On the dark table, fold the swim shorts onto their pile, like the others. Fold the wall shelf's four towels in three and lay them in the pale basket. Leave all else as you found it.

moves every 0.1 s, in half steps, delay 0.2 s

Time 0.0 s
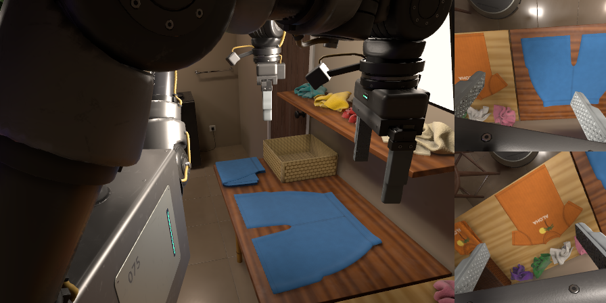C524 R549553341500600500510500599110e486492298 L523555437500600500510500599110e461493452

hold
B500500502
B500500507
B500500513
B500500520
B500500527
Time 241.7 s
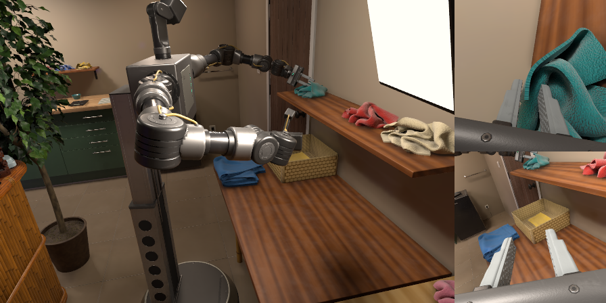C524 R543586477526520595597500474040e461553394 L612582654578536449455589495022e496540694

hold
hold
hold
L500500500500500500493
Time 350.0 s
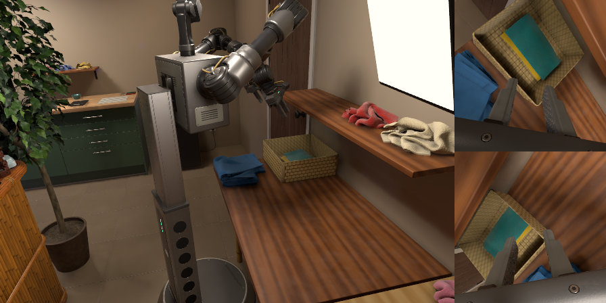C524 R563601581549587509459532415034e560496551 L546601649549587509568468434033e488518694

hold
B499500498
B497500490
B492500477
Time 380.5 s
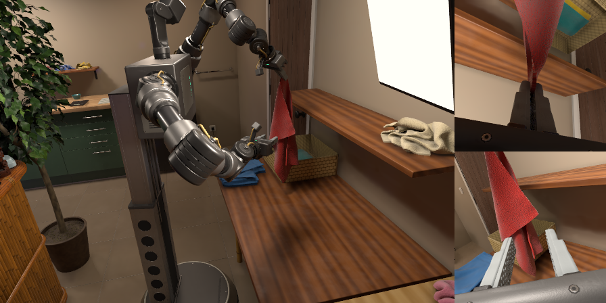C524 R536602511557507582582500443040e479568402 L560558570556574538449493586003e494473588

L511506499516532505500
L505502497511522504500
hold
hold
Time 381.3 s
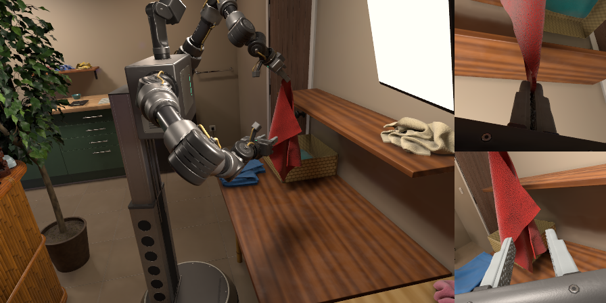C524 R536602512557507582582500443040e479568402 L562559570561572533472481594003e496474592

L499500503
hold
hold
hold
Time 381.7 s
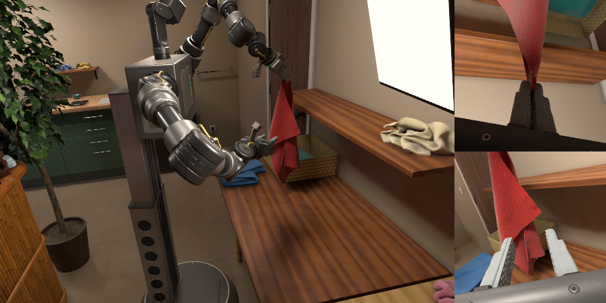C524 R536602512557507582582500443040e479568402 L562559570561572533472481594003e497474592

hold
hold
hold
hold
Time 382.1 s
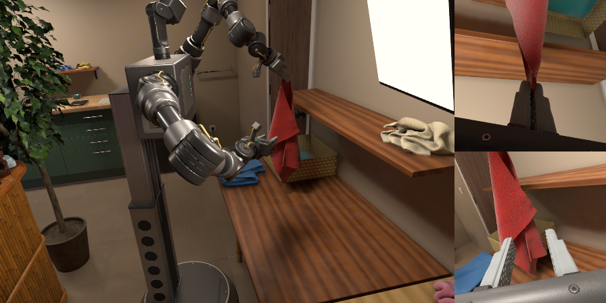C524 R536602512557507582582500443040e479568402 L562559570561572533472481594003e497474592

hold
hold
hold
hold
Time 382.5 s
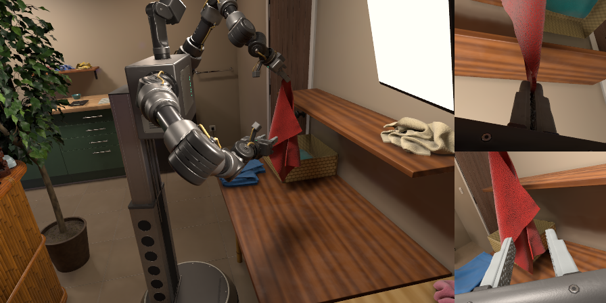C524 R536602512557507582582500443040e479568402 L562559570561572533472481594003e497474592

hold
hold
hold
hold
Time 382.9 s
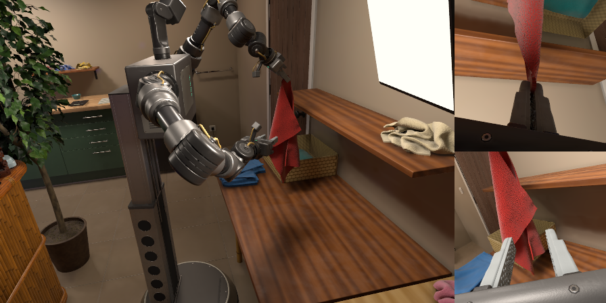C524 R536602512557507582582500443040e479568402 L562559570561572533472481594003e497474592

hold
hold
hold
hold
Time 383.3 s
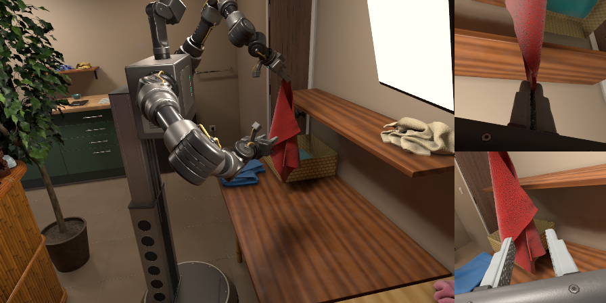C524 R536602512557507582582500443040e479568402 L562559570561572533472481594003e497474592

hold
hold
hold
hold
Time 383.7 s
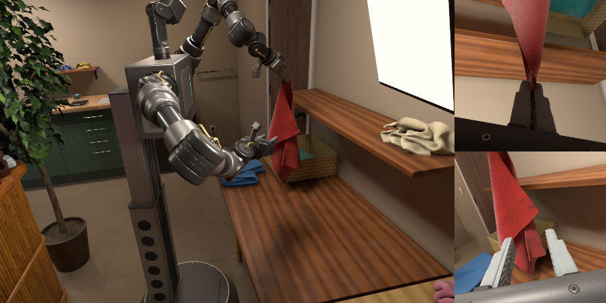C524 R536602512557507582582500443040e479568402 L562559570561572533472481594003e497474592

L491498491502510495500
L485498483502520490500
L480496477501526488500
L480496477501526488500
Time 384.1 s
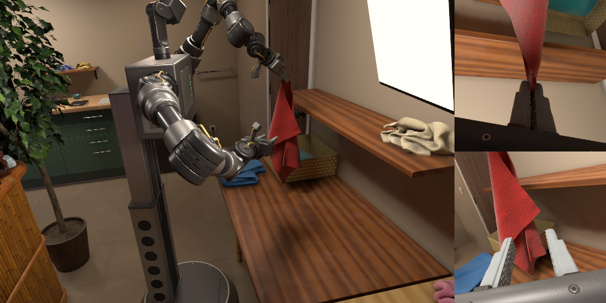C524 R536602512557507582582500443040e479568402 L561559569564570531475481595003e496474592

L480496477501526488500
L482498478501526488500e497496508
L481498476501526488500e509502513
L481498476500524487500e509502509
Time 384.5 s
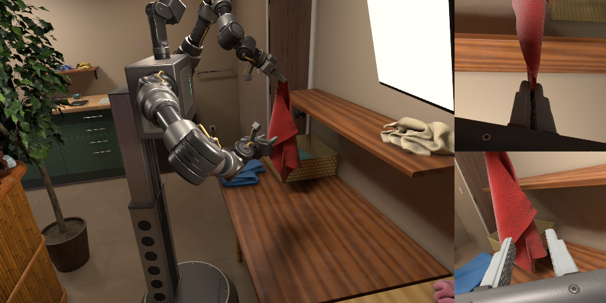C524 R535602512557507582582500443040e479568402 L557559564574564519491482598003e493471592

L481496476500524487500e498498501
L480496478501524488500e492496497
L486498485501516493500
hold
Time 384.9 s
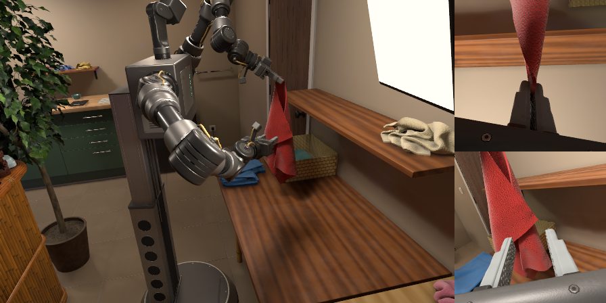C524 R536602512557507582582500443040e479568402 L554558560581558506506481598003e494471594

hold
hold
hold
hold
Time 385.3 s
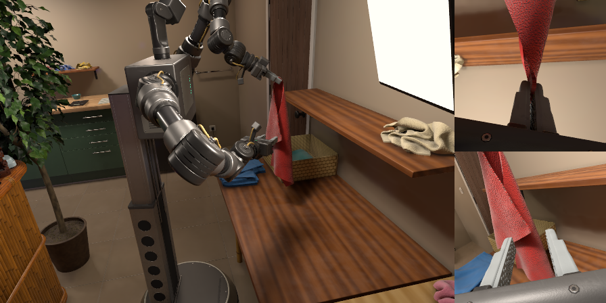C524 R536602512557507582582500443040e479568402 L553558558583556502510481598003e493471593

hold
hold
hold
hold
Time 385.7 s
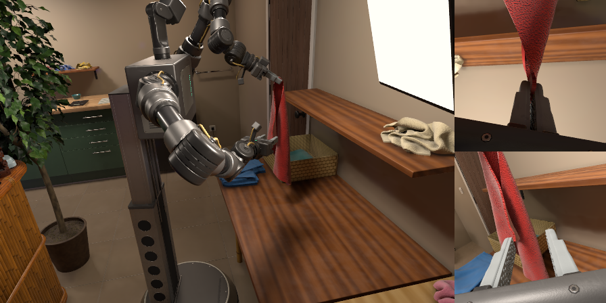C524 R536602512557507582582500443040e479568402 L553558558583556502510481598003e493471593

hold
hold
hold
hold
